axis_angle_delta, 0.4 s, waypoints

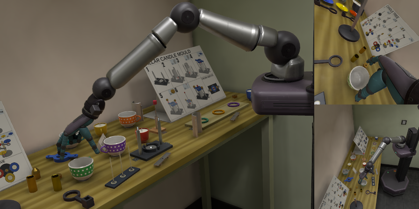R 695 358 96, 0 0 -100, 90 43 0, 96, tips 15 -12 123, 23 106 124, 6 106 125, -10 40 67, -21 39 60. Base. Camera -2 1327 590, 36 -89 -29, -93 -35 -10

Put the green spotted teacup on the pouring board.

position: 0.1 -0.2 -3.6; thumb: 0.0 0.0 0.0; index: 0.0 0.0 0.0; middle: 0.0 0.0 0.0; ring: 0.0 0.0 0.0; little: 0.0 0.0 -0.1
base: 0.0 0.0 0.0
